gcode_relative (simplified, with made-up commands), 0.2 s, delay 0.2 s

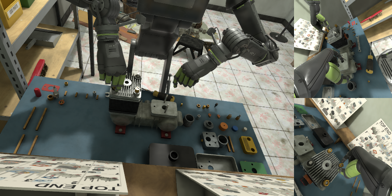R 464 -181 226, 0 -1 -100, 93 36 -1, 7, tips 15 32 124, 16 62 125, 7 44 63, -10 43 56, -22 42 51. L 370 73 182, 0 0 -100, -31 95 0, 39, tips 15 -10 124, 15 -84 125, 7 -43 74, -10 -40 66, -21 -39 60. Base. Camera 891 -154 662, -66 13 -74, -1 98 18

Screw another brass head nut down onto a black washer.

T1 G91 G1 X0.8 Y0.1 Z0.2 A0.0 B-0.1 C17.1 S9.0
T1 M100 (middle) -0.5 -1.1 3.8
T1 M100 (ring) 0.0 -1.6 4.3
T1 M100 (little) 0.5 -1.5 1.6
